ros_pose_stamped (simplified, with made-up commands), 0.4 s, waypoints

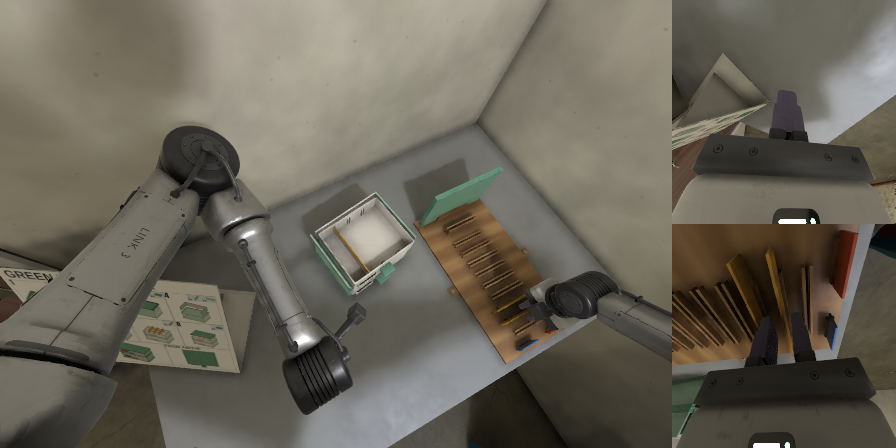R 467 -399 60, 0 0 -100, -72 -69 0, 21. L 223 70 199, 15 19 -97, -60 -77 -24, 0. Base. Head 17 66. Camera 217 18 815, 39 12 -91, 30 -95 0
right_pose: {position: {x: 0.4667, y: -0.3985, z: 0.0596}, orientation: {x: 0.919, y: -0.394, z: -0.003, w: 0.000}}
right_gripper: {position: 0.0205}
left_pose: {position: {x: 0.2229, y: 0.0701, z: 0.1988}, orientation: {x: -0.939, y: 0.323, z: -0.042, w: 0.115}}
left_gripper: {position: 0.0000}
base: {forward: 0.0000, left: 0.0000, turn_left: 0.000}
head: {pan: 0.302, tilt: 1.149}

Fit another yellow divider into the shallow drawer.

right_pose: {position: {x: 0.4671, y: -0.3981, z: 0.0380}, orientation: {x: 0.919, y: -0.394, z: 0.004, w: 0.001}}
right_gripper: {position: 0.0172}
left_pose: {position: {x: 0.2231, y: 0.0697, z: 0.1988}, orientation: {x: -0.939, y: 0.323, z: -0.042, w: 0.115}}
